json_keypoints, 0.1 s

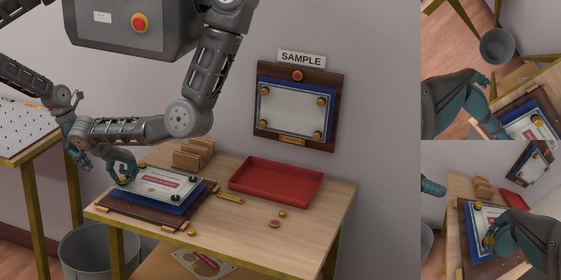R 31 101 73, 1 0 -100, 77 -64 0, 13, tips 15 33 123, 24 62 125, 4 61 124, -10 43 56. L 89 241 94, 0 -87 -50, 0 -50 87, 96, tips 15 12 123, 24 -106 124, 6 -106 125, -10 -41 66. Base. Camera -1231 -764 1025, 80 36 -47, 42 -91 1
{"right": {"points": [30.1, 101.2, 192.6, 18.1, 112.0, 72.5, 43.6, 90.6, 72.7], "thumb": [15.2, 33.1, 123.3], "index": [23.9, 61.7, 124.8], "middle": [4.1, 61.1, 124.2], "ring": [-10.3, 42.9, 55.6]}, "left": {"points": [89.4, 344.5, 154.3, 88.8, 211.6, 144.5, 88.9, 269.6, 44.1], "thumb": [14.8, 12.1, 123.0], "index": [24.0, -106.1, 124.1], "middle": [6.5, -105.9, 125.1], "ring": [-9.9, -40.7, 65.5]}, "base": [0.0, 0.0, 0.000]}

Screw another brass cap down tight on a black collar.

{"right": {"points": [30.5, 100.8, 192.6, 23.1, 107.7, 72.6, 38.4, 94.9, 72.6], "thumb": [19.2, 68.1, 105.4], "index": [19.9, 41.7, 116.8], "middle": [5.1, 45.1, 115.2], "ring": [-10.3, 42.9, 55.5]}, "left": {"points": [89.4, 344.4, 154.3, 88.8, 211.5, 144.5, 88.9, 269.5, 44.1], "index": [24.0, -106.3, 124.6], "middle": [6.4, -106.0, 124.7], "ring": [-9.9, -40.5, 65.0]}, "base": [0.0, 0.1, 0.000]}
